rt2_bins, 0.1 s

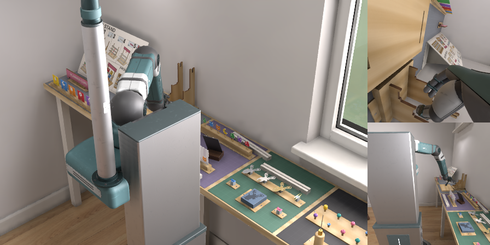R 537 -575 925, 2 -88 -48, 100 1 2, 29, tips 15 25 124, 21 69 125, 4 69 125. Base. Camera -1174 880 2245, 63 -56 -54, -67 -74 -1

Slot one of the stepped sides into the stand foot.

0 130 122 128 128 129 128 177 128 128 128 128 128 128 128 128 128 128 128 128
